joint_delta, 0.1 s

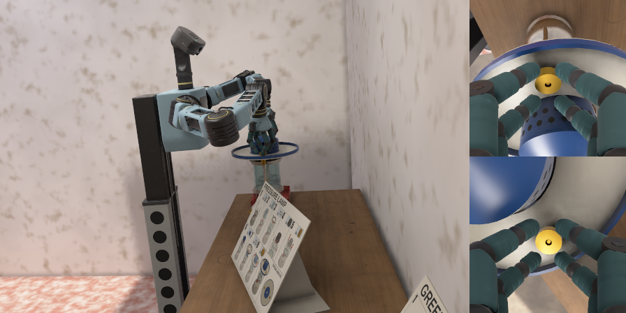R joints 74 61 -63 136 -84 94 -68, 340 -151 1094, 2 18 -98, 78 -61 -10, 13, tips 19 -15 131, 19 15 131, -19 14 131, -19 -15 131. L joints 107 39 -97 123 -75 75 66, 357 46 1095, -2 -18 -98, 96 -29 4, 13, tips 19 14 131, 19 -15 131, -19 -15 132, -19 15 131. Torso joints 775. Base. Camera 342 -1699 1414, -7 97 -21, 99 5 -9

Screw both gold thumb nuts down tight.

R494496506499499503135501t500500500i500500500m500500501r500500500 L527497473497518483863500t500500500i500500500m500500500r500501500 B500500500
